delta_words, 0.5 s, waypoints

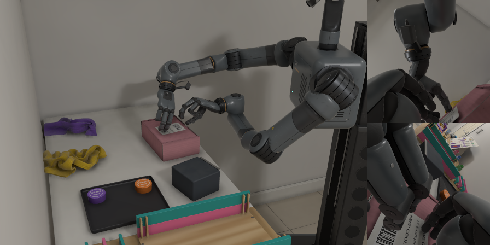R -83 644 1399, -30 95 -6, 13 -2 -99, 25, tips 16 26 123, 25 67 125, 6 67 125, -13 40 67. L 4 632 1442, -72 61 -33, 59 79 17, 23, tips 16 -25 124, 25 -65 124, 6 -65 124, -13 -40 67. Base. Camera 736, 0 41 91, 100 0 0

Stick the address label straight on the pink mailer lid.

R up 1 tipaway 1 open 4t500500500i501507501m500500500r500500500 L right 11 up 6 near 3 tipaway 0 close 3t501497500i500500500m500500500r500500500 B500500500
